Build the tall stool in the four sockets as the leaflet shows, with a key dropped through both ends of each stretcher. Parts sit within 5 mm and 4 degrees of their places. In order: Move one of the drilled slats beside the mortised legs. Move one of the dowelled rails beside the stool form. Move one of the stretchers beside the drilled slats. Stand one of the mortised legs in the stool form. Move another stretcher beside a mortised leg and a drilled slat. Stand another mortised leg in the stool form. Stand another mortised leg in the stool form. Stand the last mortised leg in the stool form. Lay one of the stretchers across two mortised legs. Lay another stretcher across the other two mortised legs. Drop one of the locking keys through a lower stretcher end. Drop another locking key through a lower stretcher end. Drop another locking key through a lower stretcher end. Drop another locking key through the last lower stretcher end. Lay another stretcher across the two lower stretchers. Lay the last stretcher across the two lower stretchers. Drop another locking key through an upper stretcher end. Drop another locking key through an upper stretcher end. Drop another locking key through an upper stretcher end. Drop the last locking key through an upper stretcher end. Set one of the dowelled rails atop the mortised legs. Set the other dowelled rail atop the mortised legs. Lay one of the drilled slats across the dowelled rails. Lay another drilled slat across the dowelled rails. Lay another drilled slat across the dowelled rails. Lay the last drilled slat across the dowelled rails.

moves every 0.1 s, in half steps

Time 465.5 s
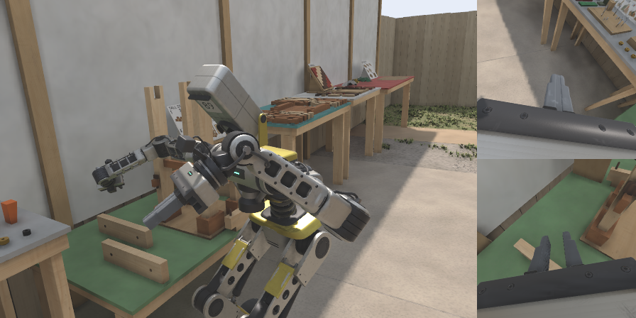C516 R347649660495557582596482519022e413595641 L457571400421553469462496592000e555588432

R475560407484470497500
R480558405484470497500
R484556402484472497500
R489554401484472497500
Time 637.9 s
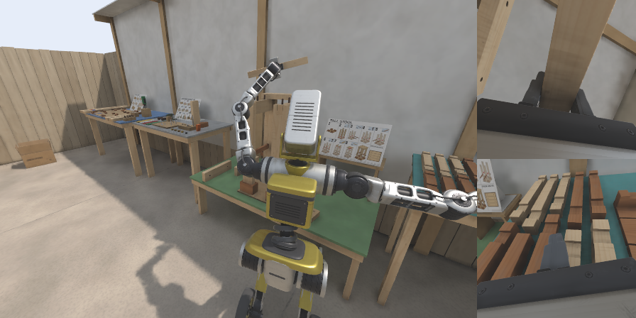C522 R769609445539538584592493461000e678605392 L558491595529493595480402499038e498544513

L501580536499530518500
L503588536501530516500
L505594535503530516500
L506594531505530514500
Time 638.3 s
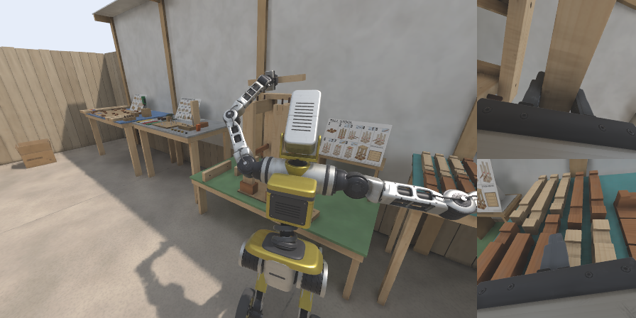C522 R769609445539538584592493461000e678605392 L559510603551498586493400502038e486556521

L504576522505524510500
L505554518503516508500
L509530515502508504500
L513516515
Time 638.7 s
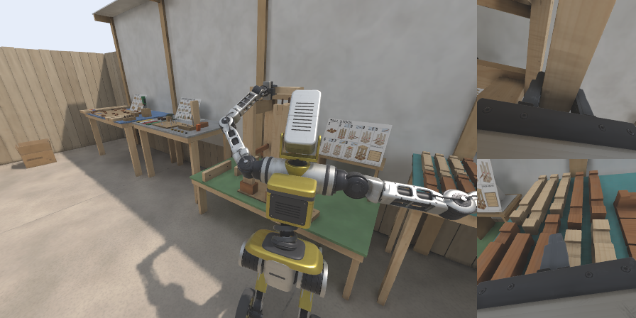C522 R769609445539538584592493461000e678605392 L560524607562500578500400500038e481564525

L511508513
L509504509
hold
hold
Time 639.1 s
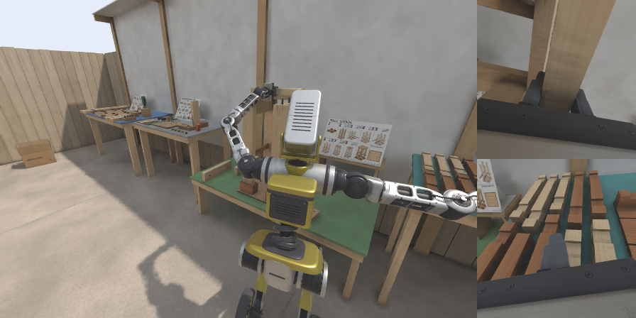C522 R769609445539538584592493461000e678605392 L562525610562500578500400500038e483565526

hold
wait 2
L500494498
hold
hold
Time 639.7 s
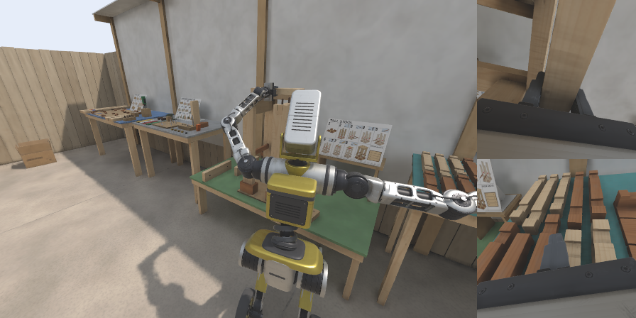C522 R769609445539538584592493461000e678605392 L562525609562500578500400500038e483564526

hold
L507498511
L518500521
L524502528
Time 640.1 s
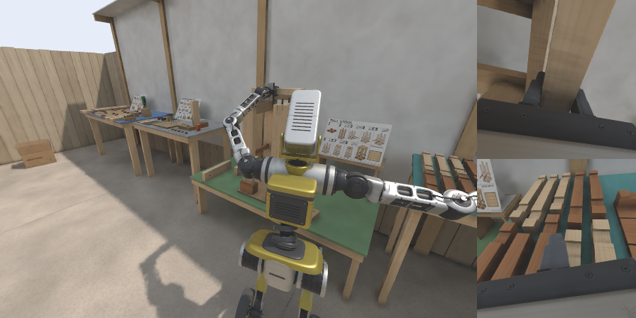C522 R769609445539538584592493461000e678605392 L564525612562500578500400500038e486564527

L522502526
L518498523
L518500521
L515498517
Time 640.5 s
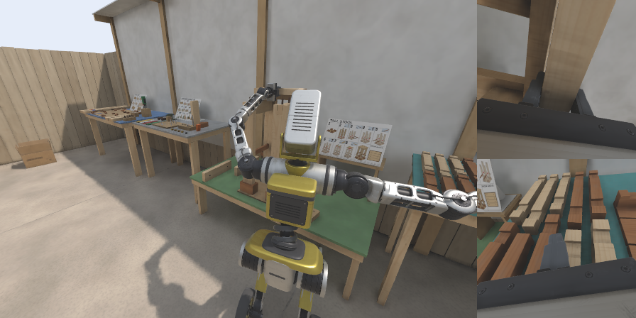C522 R769609445539538584592493461000e678605392 L569526617562500578500400500038e494564529

L509498511
L504498504
hold
hold
L500502500
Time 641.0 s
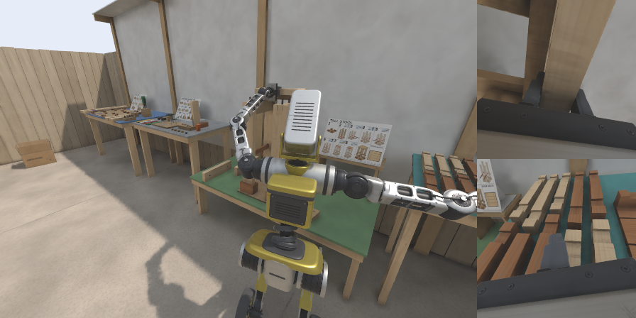C522 R769609445539538584592493461000e678605392 L570526619562500578500400500038e496565530

L500508500
L500510500
L498508498e490500497
L500508498e490498497
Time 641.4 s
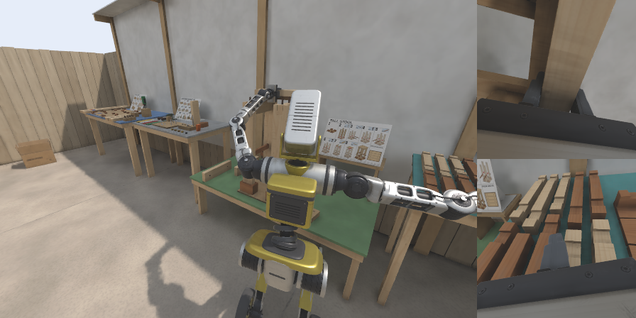C522 R769609445539538584592493461000e678605392 L570529619562500578500400500038e494565530

L500508498
hold
hold
hold
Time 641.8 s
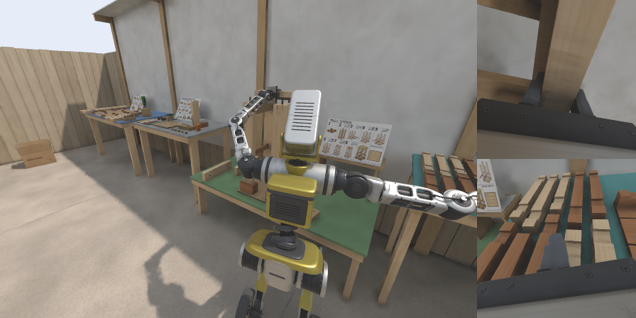C522 R769609445539538584592493461000e678605392 L570530619562500578500400500038e493565529

L500512498
L500526498502502500500
L498528500
L498516498
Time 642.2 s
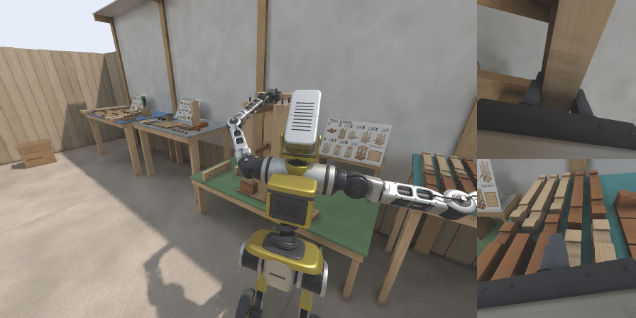C522 R769609445539538584592493461000e678605392 L570535619563500578500400500038e491567530

R500500498 L500510498
L500508498
hold
hold
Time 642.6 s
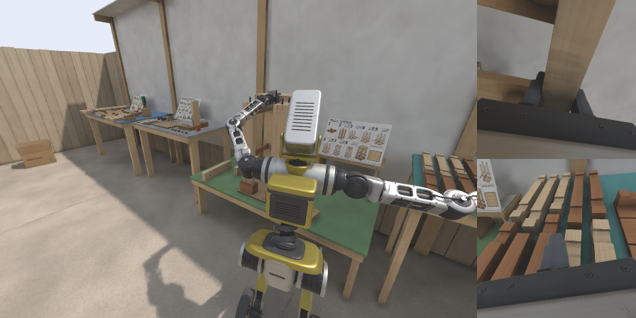C522 R769609445539538584592493461000e678605392 L570537619563500578500400500038e490568530

hold
L500498498500500500514
hold
hold
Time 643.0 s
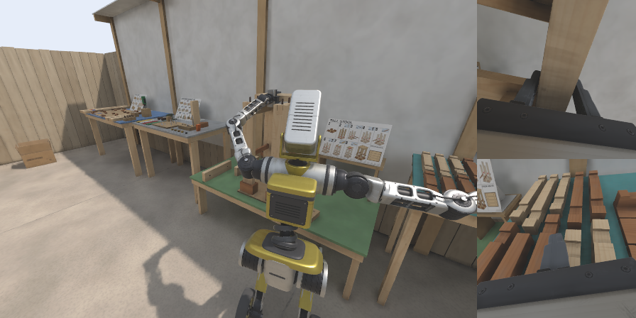C522 R769609445539538584592493461000e678605392 L570536619563500578500400500052e490568530

hold
L496504496
L489502487
L478500474
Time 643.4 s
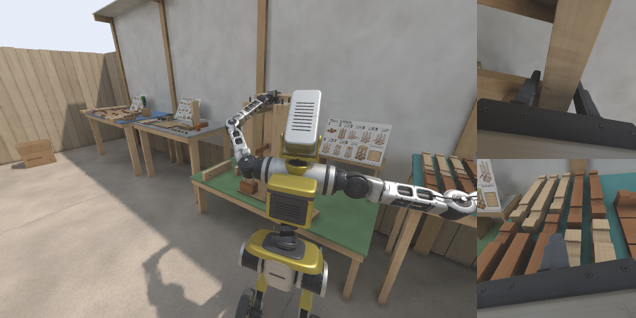C522 R769609445539538584592493461000e678605392 L569537618563500578500400500052e488568529

L467500461
L461500453
L460500451
L469500462
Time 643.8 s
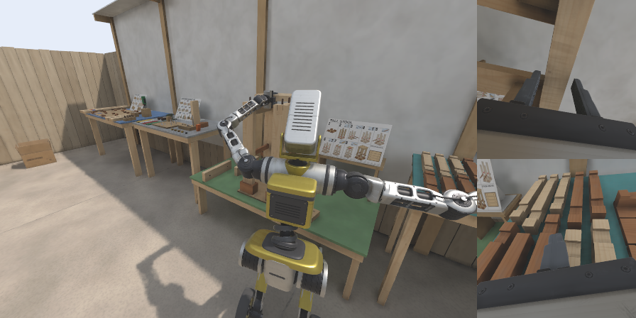C522 R769609445539538584592493461000e678605392 L561537608563500578500400500052e476569525

L485500481
hold
hold
hold
hold
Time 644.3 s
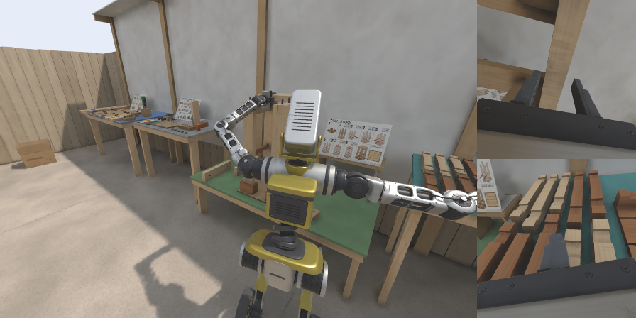C522 R769609445539538584592493461000e678605392 L559537606563500578500400500052e474570524

hold
L502502502
hold
hold
hold
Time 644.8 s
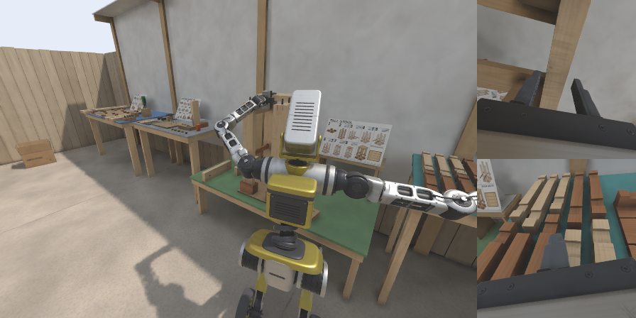C522 R769609445539538584592493461000e678605392 L560537606563500578500400500052e474570525

R483496509502498502500 L484484497502498498500
R463492517502496504500 L466466493502496498500
R436486527503492508500 L447448488502492498500e481486481
R417482536505490510500 L437442485502490496500e478484476
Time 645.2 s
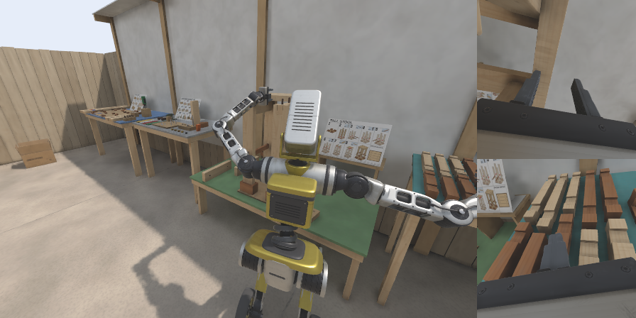C522 R759607449534537586593497464000e676613390 L551529604559498580499400498052e472569522

R405482541505488512500 L429440483504490496500
R400484545505486512540 L427444482504492496500
R400486547505484512500 L439454481502494496500
R400490549505482512500 L455468485500494498500
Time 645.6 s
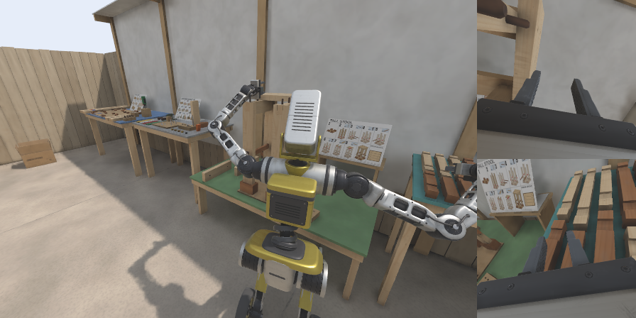C522 R739603458523537590596506473040e672624387 L538518600555494583496400496052e466568518

R400494551505480512500 L477484492
R400500551505478512500 L490494499
R400504553505476512500
R400508553503476512500
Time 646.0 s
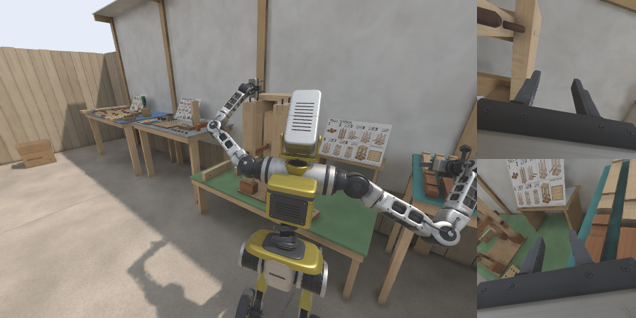C522 R717603469506535594598515488040e669630386 L535517600554495584496400496052e466567517

R400514553503474512500e492512497
R402518553503470510500
R402522551501468510500
R402522549501468510500
